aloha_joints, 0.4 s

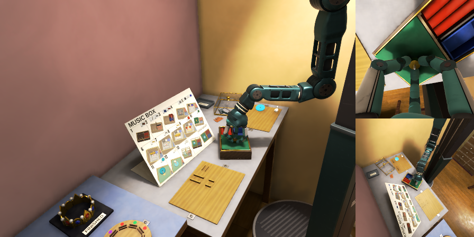R joints -55 -10 106 9 -54 160, 259 265 66, 8 2 -100, -33 -94 -4, 17, tips 0 -17 151, 14 8 151, -14 8 151. Torso joints 833. Base. Camera -433 956 734, 76 -44 -48, -54 -83 -10
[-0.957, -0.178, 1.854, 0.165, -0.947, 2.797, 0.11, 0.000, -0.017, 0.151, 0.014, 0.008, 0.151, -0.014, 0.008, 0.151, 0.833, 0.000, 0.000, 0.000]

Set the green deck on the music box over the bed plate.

[-0.907, -0.148, 1.811, 0.250, -0.988, 2.746, 0.01, 0.000, -0.007, 0.146, 0.001, -0.003, 0.143, -0.001, 0.001, 0.145, 0.833, 0.000, 0.000, 0.001]
